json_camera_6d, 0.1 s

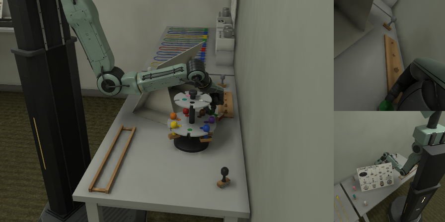R 195 2 1444, 12 91 40, 59 -39 71, 9, tips 20 35 148, 21 75 150, 8 52 82, -13 49 73. Base. Camera 728, 0 -88 -47
{"arm": {"position": [0.195, 0.002, 1.444], "rotation": [-0.801, -0.152, 0.579, 0.587, -0.389, 0.710], "gripper": 0.009, "thumb": [0.020, 0.035, 0.148], "index": [0.021, 0.075, 0.150], "middle": [0.008, 0.052, 0.082], "ring": [-0.013, 0.049, 0.073]}, "base": [0.000, 0.000, 0.000]}

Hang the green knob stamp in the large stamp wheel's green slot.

{"arm": {"position": [0.198, -0.016, 1.432], "rotation": [-0.801, -0.154, 0.578, 0.587, -0.388, 0.710], "gripper": 0.000, "thumb": [0.020, 0.040, 0.147], "index": [0.021, 0.072, 0.149], "middle": [0.008, 0.052, 0.080], "ring": [-0.013, 0.050, 0.072]}, "base": [0.000, 0.000, 0.000]}
